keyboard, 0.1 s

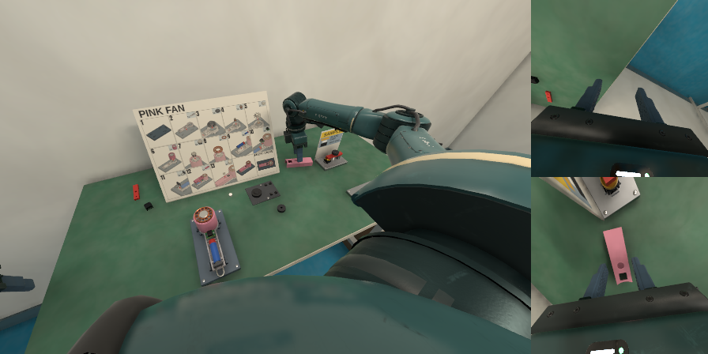R 130 451 576, 18 98 2, 13 0 -99, 43. L -483 390 75, -24 94 23, -74 -2 -67, 60. Base. Camera 502, 0 71 71, 100 0 0

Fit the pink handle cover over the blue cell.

R> d2 f10 l1
